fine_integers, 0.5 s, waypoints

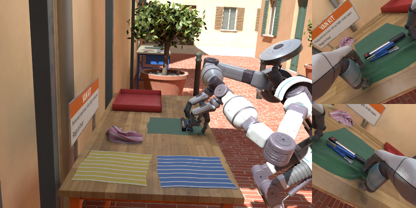R 642 -17 874, 4 0 -100, 100 2 4, 38, tips 21 29 153, 30 87 155, 6 88 154. L 648 218 876, 4 1 -100, -100 -1 -4, 26, tips 21 -26 153, 22 -91 155, 9 -54 92. Base. Camera 881 1900 1459, 0 -97 -26, -100 -2 4
64227,-1675,87431,21804,22217,329,3805,2106,2917,15344,2986,8745,15458,580,8780,15449,64817,21782,87585,-22099,21835,-270,2608,2132,-2600,15334,2202,-9059,15494,882,-5436,9241,0,0,0

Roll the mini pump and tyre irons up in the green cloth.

64174,-1717,86797,21897,22124,335,4767,2116,2310,15300,2983,9030,15460,583,9061,15450,64807,21790,86891,-22099,21847,-253,3000,2143,-2370,15337,2194,-9255,15522,880,-5434,9249,3,-2,1
